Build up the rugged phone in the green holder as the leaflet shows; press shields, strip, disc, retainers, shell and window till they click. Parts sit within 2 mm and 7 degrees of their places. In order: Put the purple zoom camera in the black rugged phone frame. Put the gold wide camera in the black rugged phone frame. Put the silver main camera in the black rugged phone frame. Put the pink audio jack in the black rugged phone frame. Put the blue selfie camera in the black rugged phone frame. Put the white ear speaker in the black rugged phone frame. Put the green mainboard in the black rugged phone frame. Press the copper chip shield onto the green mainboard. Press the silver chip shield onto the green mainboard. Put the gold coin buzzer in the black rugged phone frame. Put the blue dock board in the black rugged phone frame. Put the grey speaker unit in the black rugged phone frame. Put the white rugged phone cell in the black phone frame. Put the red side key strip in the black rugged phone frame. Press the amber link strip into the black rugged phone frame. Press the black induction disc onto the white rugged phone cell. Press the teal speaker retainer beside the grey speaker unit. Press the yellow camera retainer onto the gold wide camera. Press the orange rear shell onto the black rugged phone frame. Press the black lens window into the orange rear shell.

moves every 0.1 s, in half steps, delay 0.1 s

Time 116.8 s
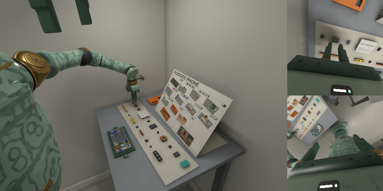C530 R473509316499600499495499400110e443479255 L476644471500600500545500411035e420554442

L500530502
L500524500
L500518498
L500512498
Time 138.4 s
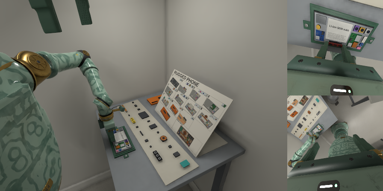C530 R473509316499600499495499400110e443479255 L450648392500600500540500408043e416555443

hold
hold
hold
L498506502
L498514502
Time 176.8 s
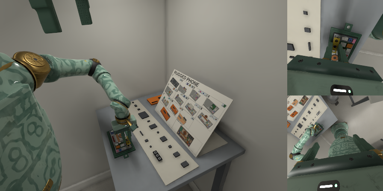C530 R473509316499600499495499400110e443480255 L471647383500600500408500460017e430565436

hold
L498508498500500500490
L497516496
L498516498
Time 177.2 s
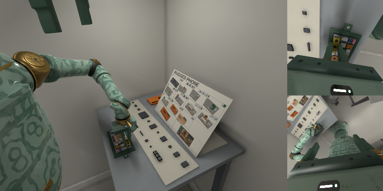C530 R473510316499600499495499400110e443480255 L471648382500600501408500460017e431566436

L498512498
L500508498
L500508500
L500510500
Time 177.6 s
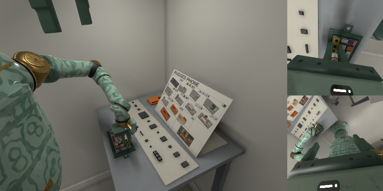C530 R472509316499600500495499400110e443480255 L470650382500600501408500460017e431567435

L500510500
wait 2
L500506500500500500510
L500500500500500500505
L500498500
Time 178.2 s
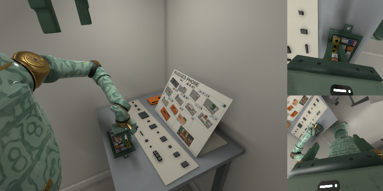C530 R473510316499600500495499400110e443480255 L470651382499600500408500460027e431567435

L500496500
L500490500
L502482500
L506472501
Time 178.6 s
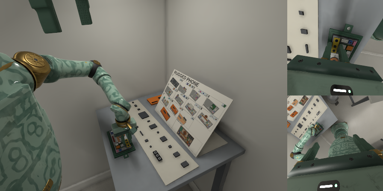C530 R473509316499600500495499400110e443480255 L471649382500600500408500460022e431567435

L517464503500498500500
L531456505500492500500
L548452509500486500500
L565454516500482500500
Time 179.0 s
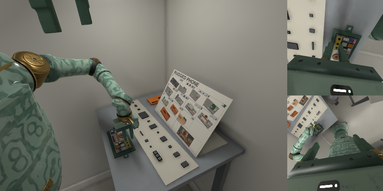C530 R473509316499600499495499400110e443480255 L476640383500600500410500456022e433563436

L576460518500482500500
L569468515500484500500
L559476513500486500500
L542486508502490500500
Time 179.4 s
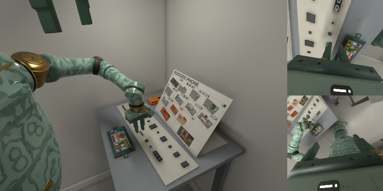C530 R473510316499600499495499400110e443480255 L491632387500600500417499445022e439563433

L527494504502494498500
L513498504
L502500502500498500500
hold
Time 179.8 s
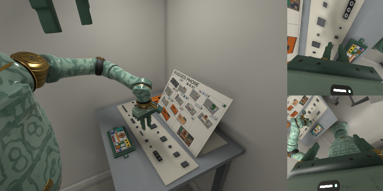C530 R473509316499600499495499400110e443480255 L496631388500600500419500441022e441563432

hold
B500501499
B503508490
B508520474
